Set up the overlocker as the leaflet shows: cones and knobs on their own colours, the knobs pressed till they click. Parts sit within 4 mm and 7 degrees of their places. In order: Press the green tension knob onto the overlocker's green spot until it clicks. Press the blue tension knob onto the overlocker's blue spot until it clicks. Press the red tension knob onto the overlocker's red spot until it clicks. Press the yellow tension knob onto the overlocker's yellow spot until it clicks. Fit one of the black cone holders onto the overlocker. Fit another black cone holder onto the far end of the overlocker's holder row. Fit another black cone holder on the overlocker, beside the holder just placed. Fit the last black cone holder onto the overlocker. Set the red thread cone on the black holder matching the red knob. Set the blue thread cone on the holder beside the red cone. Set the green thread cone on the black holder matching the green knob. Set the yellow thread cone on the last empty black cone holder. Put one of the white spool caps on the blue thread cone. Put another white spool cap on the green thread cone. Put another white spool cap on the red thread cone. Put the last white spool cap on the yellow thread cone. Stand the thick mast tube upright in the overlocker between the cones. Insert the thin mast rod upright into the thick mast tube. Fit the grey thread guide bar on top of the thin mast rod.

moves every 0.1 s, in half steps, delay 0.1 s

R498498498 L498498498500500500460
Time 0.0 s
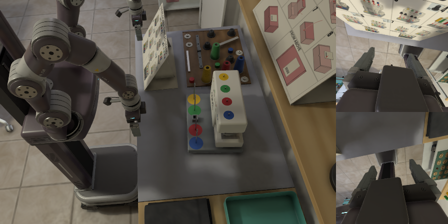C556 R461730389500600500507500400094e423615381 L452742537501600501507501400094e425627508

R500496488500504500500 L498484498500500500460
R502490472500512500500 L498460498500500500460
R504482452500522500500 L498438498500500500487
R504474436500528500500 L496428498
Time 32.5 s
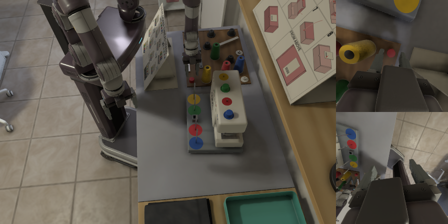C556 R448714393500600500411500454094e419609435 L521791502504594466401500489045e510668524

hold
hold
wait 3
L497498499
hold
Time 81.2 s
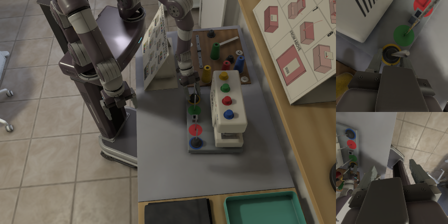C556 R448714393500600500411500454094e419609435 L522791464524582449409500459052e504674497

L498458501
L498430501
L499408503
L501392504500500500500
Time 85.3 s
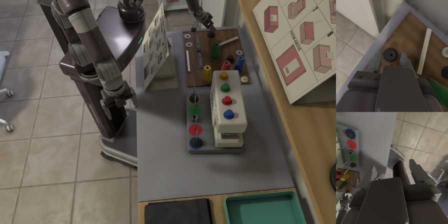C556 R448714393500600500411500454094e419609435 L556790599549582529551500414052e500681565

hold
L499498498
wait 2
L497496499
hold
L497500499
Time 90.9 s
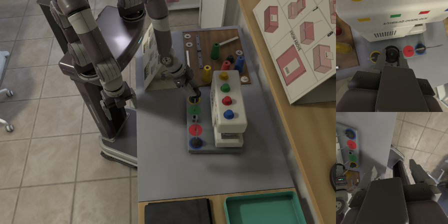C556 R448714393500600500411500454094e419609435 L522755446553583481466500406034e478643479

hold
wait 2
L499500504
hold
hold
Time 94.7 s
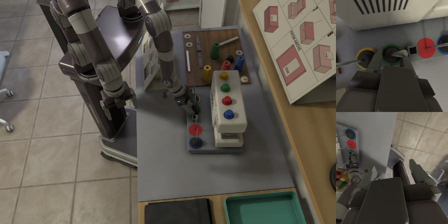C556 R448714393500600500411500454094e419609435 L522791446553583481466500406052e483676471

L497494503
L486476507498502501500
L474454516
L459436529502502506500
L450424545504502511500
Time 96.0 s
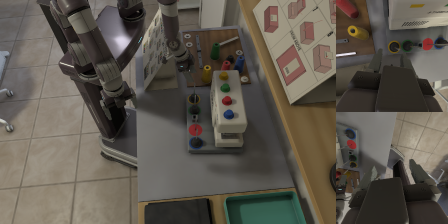C556 R448714393500600500411500454094e419609435 L522756472537592489477498403052e486637493

L588506577491480493500
L585518579488486496500
L577528581487492500500
L572532585491494505500
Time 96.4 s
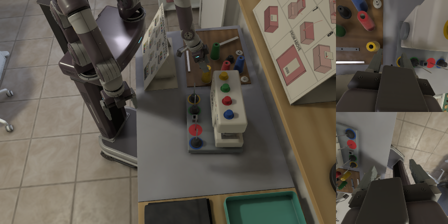C556 R448714393500600500411500454094e419609435 L540757488542590489491492401052e495640506

L568534591501494508500
L565534594509492507500
L565534594512492509500
L565534596511492513500
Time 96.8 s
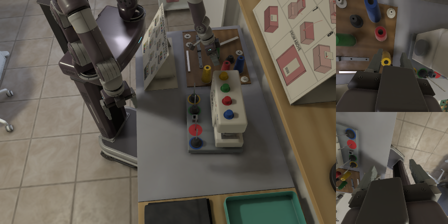C556 R448714393500600500411500454094e419609435 L555765505538592490496491401052e504649519

L564532598509492514500
L563534601507492514500
L561540595507494514500
L556550588505494515500
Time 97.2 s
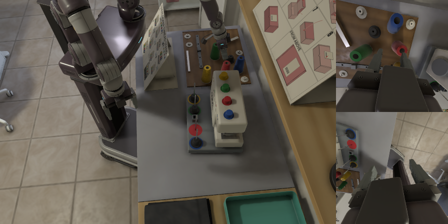C556 R448714393500600500411500454094e419609435 L568772524528596497501497400052e513658529

L547560573505496513500
L534566556503496509500
L520558533
L510542518
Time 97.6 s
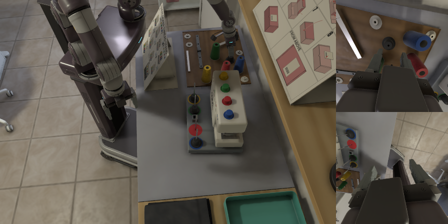C556 R448714393500600500411500454094e419609435 L578786540518598501505500400052e522679538

L502522506
hold
L498498501500500500500
hold
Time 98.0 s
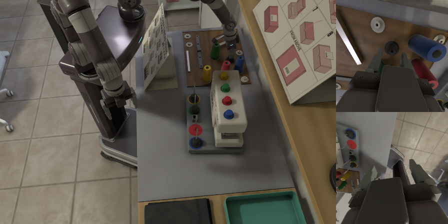C556 R448714393500600500411500454094e419609435 L579790541518598501505500400052e522682538

hold
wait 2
L497498499
L497498497
hold
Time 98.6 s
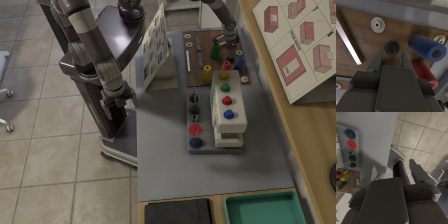C556 R448714393500600500411500454094e419609435 L579790541518598501505500400052e522682538

hold
hold
L498510501
L498520501
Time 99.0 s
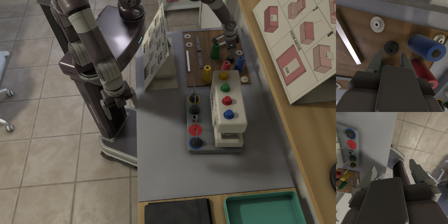C556 R448714393500600500411500454094e419609435 L579790541518598501505500400052e522682538

L498528501
L501528502
L500526500
L498522501
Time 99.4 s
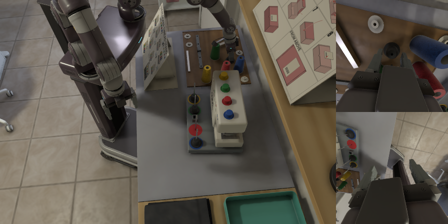C556 R448714393500600500411500454094e419609435 L579797541518598501505500400052e522689538

L497512499
hold
L498498501
hold
hold
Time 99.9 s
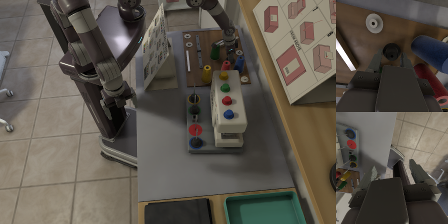C556 R448714393500600500411500454094e419609435 L579799541518598501505500400052e522691538

hold
L497498499500498500476
hold
L498498501500500500500
hold
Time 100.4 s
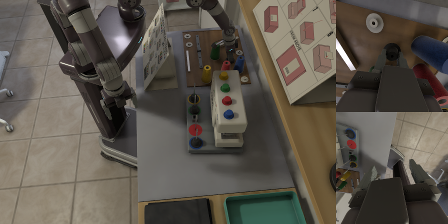C556 R448714393500600500411500454094e419609435 L579799541518598501506500400032e522691538

L497484499
L495460498500500500495
L480438490
L455426480498498501500
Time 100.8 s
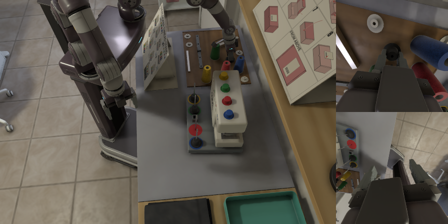C556 R448714393500600500411500454094e419609435 L579796541518598501506500400032e522687538

L434424468498496501500
L422428459497496503500
L420436452
L419442444497498503500
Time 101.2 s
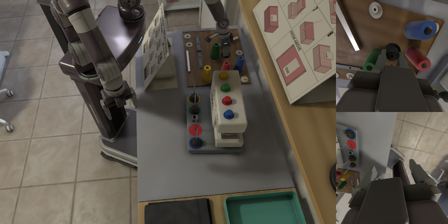C556 R448714393500600500411500454094e419609435 L566779534518598500508499400032e515662533

L419446439
L420448435501500504500
L422450430503502503500
L425452424
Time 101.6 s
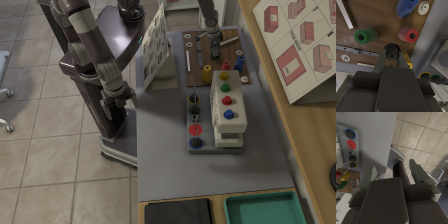C556 R448714393500600500411500454094e419609435 L552769523518598500509498400032e509651527

L430456421501506502500
L432458416501508502500
L436460412499508503500
L441462408499510503500
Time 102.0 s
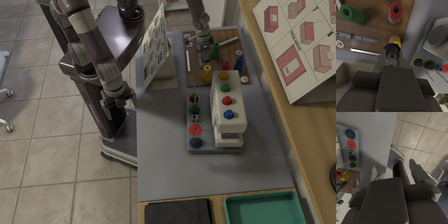C556 R448714393500600500411500454094e419609435 L538760507517598501505500400032e497642516

L446464406499512503500
L451466403498512501500
L456468399498510501500
L461470395498510501500
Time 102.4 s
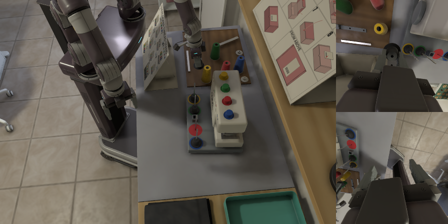C556 R448714393500600500411500454094e419609435 L526753487517599500498500400032e487636507

L469474394498510501500
L475476392498508501500
L480478388498506501500
L484482387498504501500
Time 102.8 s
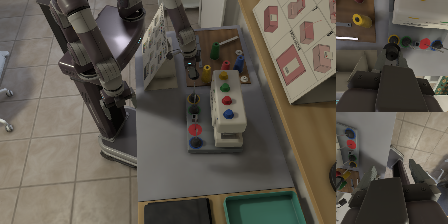C556 R448714393500600500411500454094e419609435 L519746462517599499491500400032e480636495

L491488389
L495492387497502499500
L501498387
L507506387497500499500
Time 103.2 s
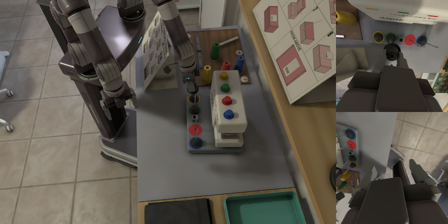C556 R448714393500600500411500454094e419609435 L518744442517599498490500401032e479641486

L513520398
L515536414497498499500
L512544443
L507542472
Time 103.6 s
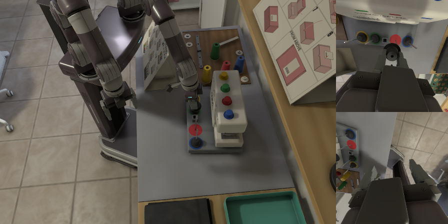C556 R448714392500600500411500454094e419609435 L520748421517599499491500400032e481655473

L502528493
L498512501
hold
hold
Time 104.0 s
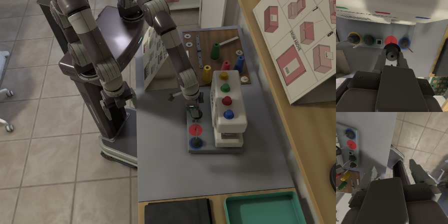C556 R448714393500600500411500454094e419609435 L521755417517598498491499400032e482662470

hold
hold
hold
L501498504
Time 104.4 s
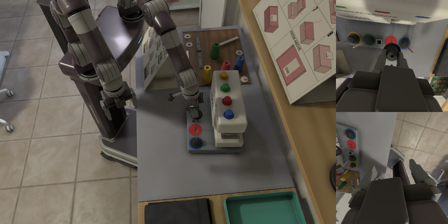C556 R448714393500600500411500454094e419609435 L521755417517598497491499400032e482662470

hold
L499498504
hold
hold
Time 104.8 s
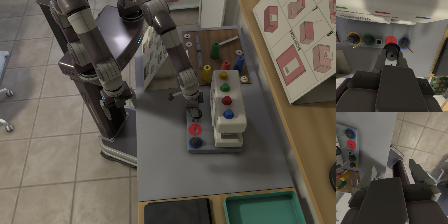C556 R448714393500600500411500454094e419609435 L521755417517598497491499400032e482662470

hold
L499502503
L499506504
L499508504
L499508503
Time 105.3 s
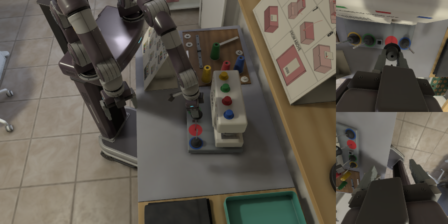C556 R448714393500600500411500454094e419609435 L521756417517598498491499400032e482662470

L499510503
L499510503
L499510503
L499510503
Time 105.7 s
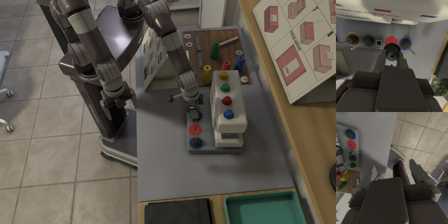C556 R448714393500600500411500454094e419609435 L521758417517598498491499400032e482664470

L499508503
L499504503
hold
hold
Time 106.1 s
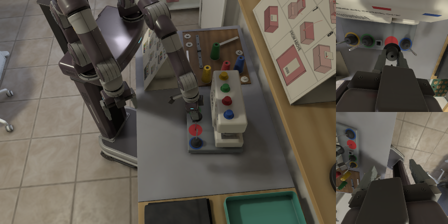C556 R448714393500600500411500454094e419609435 L521760417517598497491499400032e483665470

hold
L499512503500500494508
L499528503500500489500
L499536503499500484500
L501534502497500478500
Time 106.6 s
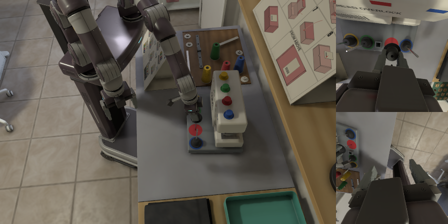C556 R448714393500600500411500454094e419609435 L521764417522597498491500400033e482667469

L501532502497500473500
L501532502497500473500
L501532502497500473500
L501534502497500473500
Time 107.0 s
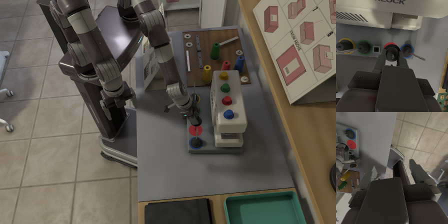C556 R448714393500600500411500454094e419609435 L521771417539592496491500400033e477672468

L501538502497500473500
L501546502497500473500
L501554502
L501556502
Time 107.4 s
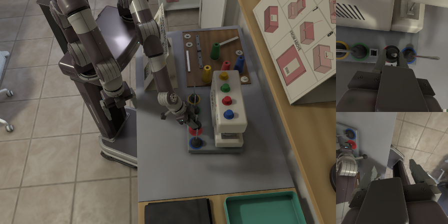C556 R448714393500600500411500454094e419609435 L521781417555583495491500400032e472683467

L499546503499502498500
L499532503
L499518503
hold
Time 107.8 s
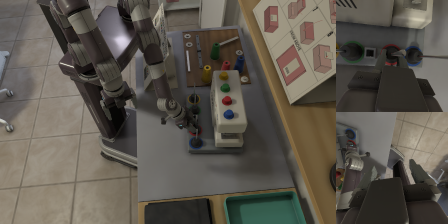C556 R448714393500600500411500454094e419609435 L521790417556582494490500400032e471693467

hold
hold
L499498503500498500523
hold
hold
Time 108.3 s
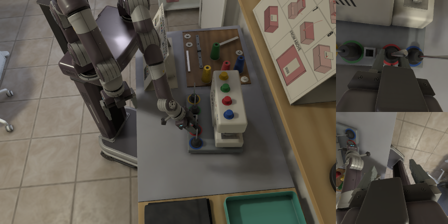C556 R448714393500600500411500454094e419609435 L521790417556582495491500400054e471694467

hold
L492486503500502500500
L480466505500504500500
L469444513501508504500
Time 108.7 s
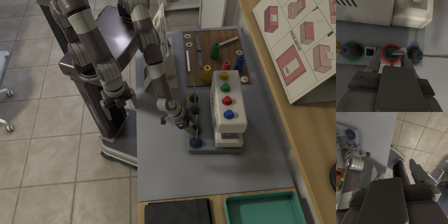C556 R448714393500600500411500454094e419609435 L520788417556582494490500400055e471693467

L461428528505512509500
L462422549511514513500
L466424571515516518500
L476432584516516522500
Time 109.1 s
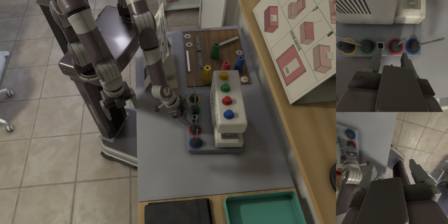C556 R448714393500600500411500454094e419609435 L513774424550586493481503402055e469675471

L485436592515516524500
L498442596512514523500
L509450599508514523500
L522458600502510523500
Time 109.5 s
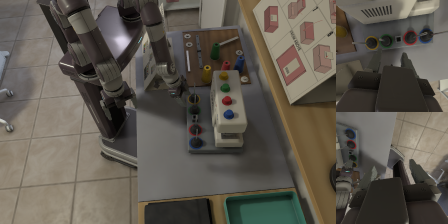C556 R448714393500600500411500454094e419609435 L511762442535593496469507405055e472654480

L532466599496508520500
L542474597496506518500
L552482594495502517500
L559488592496498514500
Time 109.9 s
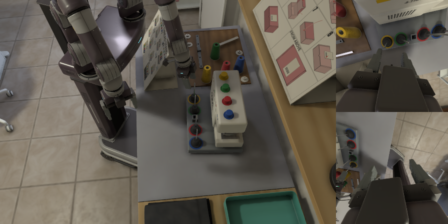C556 R448714393500600500411500454094e419609435 L518756462522597491462500407055e481640492

L566494591497496510500
L569500588499494504500
L575504586501492497500
L578506585501490491500
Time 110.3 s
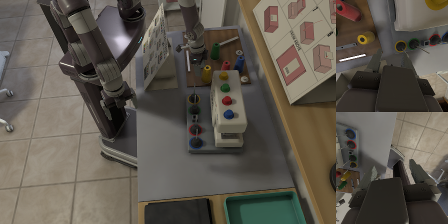C556 R448714393500600500411500454094e419609435 L532755480516598490465496406055e496636501

L581510582500490489500
L585514579501488491500
L586518576501488491500
L585524574502488493500
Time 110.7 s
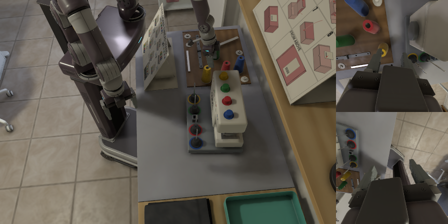C556 R448714393500600500411500454094e419609435 L551758498523597492473498404055e507641513

L584530572502486495500
L576540565503486497500
L560550551501490497500
L539552533501494497500
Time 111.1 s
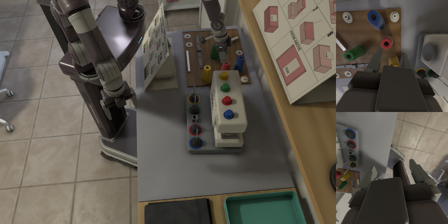C556 R448714393500600500411500454094e419609435 L565765509525597495481500402055e514649519

L520546516
L506530506
L501512502
hold
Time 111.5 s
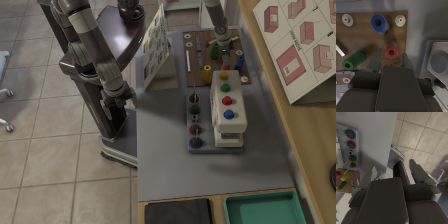C556 R448714393500600500411500454094e419609435 L569774513526597496483500402055e519658521

hold
hold
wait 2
L497498499
hold
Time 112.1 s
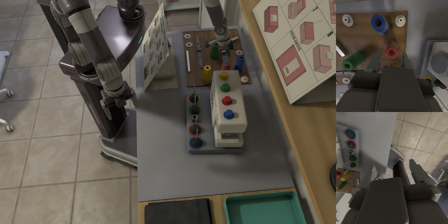C556 R448714393500600500411500454094e419609435 L569774513526596496483500402055e519659521

hold
hold
L498498501499500498508
hold
hold
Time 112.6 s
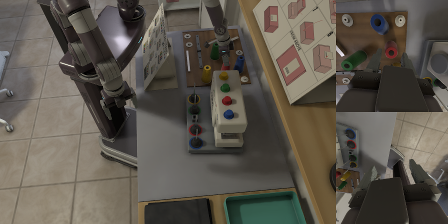C556 R448714393500600500411500454094e419609435 L569774512526596496483500402063e519659521

hold
L498508501
L501522502
L501534502
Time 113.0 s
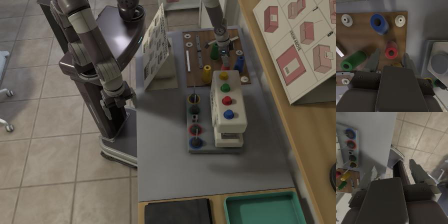C556 R448714393500600500411500454094e419609435 L569776512527596496483500402063e519660521

L499540503
L498538501
L496534501
L498524501
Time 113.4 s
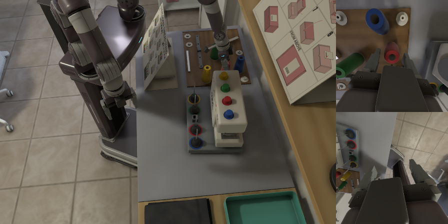C556 R448714393500600500411500454094e419609435 L569783513526596496483500402063e521666521

hold
hold
L498498501
hold
L498498501500500500477
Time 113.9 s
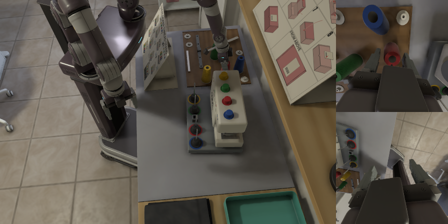C556 R448714393500600500411500454094e419609435 L569786513527596496483500402063e521669521

hold
hold
hold
L498486501
L498460501
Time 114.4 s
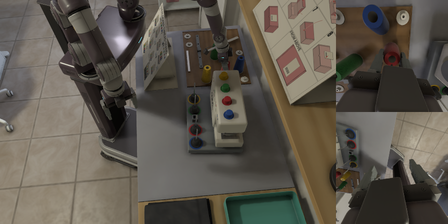C556 R448714393500600500411500454094e419609435 L569786513527596496483500402045e521669521

L496430499
L487408498
L473398495500502500500
L454400489500504500500
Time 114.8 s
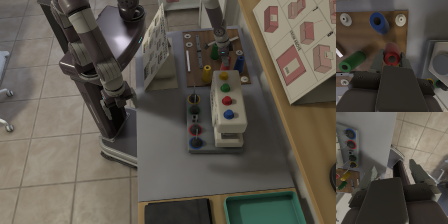C556 R448714393500600500411500454094e419609435 L568774513527596496482500402045e518658521

L436410480501508502500
L422420472501512502500
L415430462501516502500
L413438452498518501500
